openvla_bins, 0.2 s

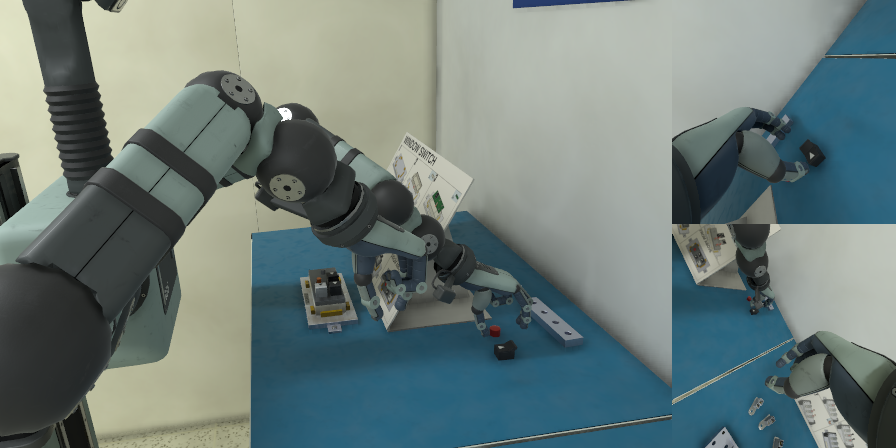R 56 86 578, 7 93 35, 88 -22 43, 8, tips 12 25 105, 13 54 105, 5 36 62, -8 34 55. L 263 159 858, 24 90 35, -97 26 0, 46, tips 13 -10 104, 20 -69 105, 5 -68 106, -9 -33 56. Base. Camera 517, -6 -94 -35

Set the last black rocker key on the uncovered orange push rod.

128 128 128 128 128 128 25 128 128 128 128 128 128 128 128 128 128 128 128 130 139 129 126 126 127 144 128 128 128 128 128 128 128 128 128 128 128 128 128 128 128
